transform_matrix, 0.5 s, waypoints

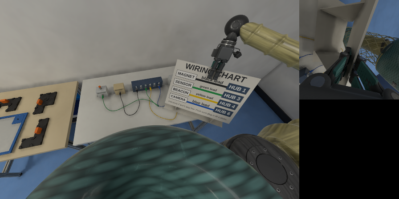R 463 -466 359, -40 28 -87, -71 51 49, 3. Base. Head -14 57. Camera 119 -25 797, 53 -13 -84, -24 -97 0
matrix: -0.583 -0.705 -0.403 0.463 -0.812 0.509 0.284 -0.466 0.005 0.493 -0.870 0.359; gripper: 0.003
base: 0.000 0.000 0.000
head: -0.240 0.993

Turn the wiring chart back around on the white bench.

matrix: -0.152 -0.859 -0.489 0.537 -0.988 0.130 0.079 -0.382 -0.005 0.495 -0.869 0.357; gripper: 0.000
